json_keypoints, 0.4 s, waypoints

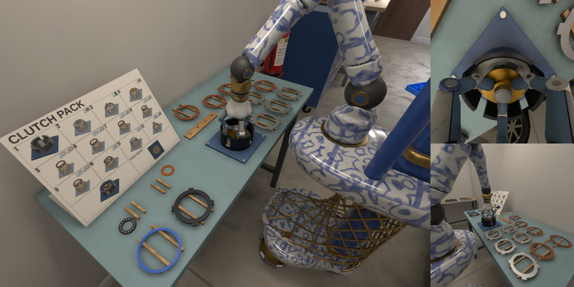R 391 210 49, 1 1 -100, -96 -27 -1, 32, tips 0 -23 130, 22 12 129, -21 12 129. Base. Camera 82 781 604, 42 -59 -69, -81 -58 0
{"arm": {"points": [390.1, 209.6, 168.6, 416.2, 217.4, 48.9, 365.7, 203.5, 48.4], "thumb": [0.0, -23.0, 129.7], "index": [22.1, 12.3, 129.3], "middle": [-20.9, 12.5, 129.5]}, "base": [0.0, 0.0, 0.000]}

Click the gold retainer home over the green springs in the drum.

{"arm": {"points": [391.4, 210.1, 173.4, 409.3, 215.5, 53.4, 373.1, 205.5, 53.4], "thumb": [0.0, -17.7, 129.1], "index": [14.1, 8.1, 127.9], "middle": [-12.9, 7.6, 127.1]}}
